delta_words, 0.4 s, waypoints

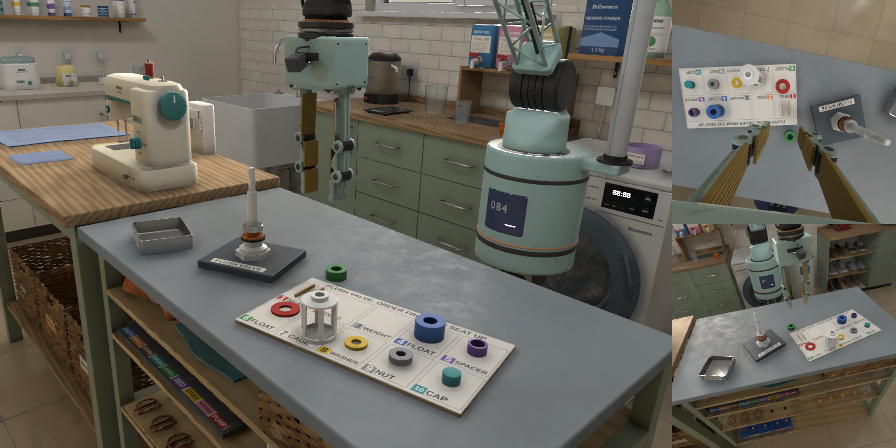R -15 265 964, 0 100 -1, -70 1 71, 57. Camera 477, 1 33 94, 100 -3 0

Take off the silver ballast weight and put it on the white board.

R left 111 up 34 away 100 tipaway 1
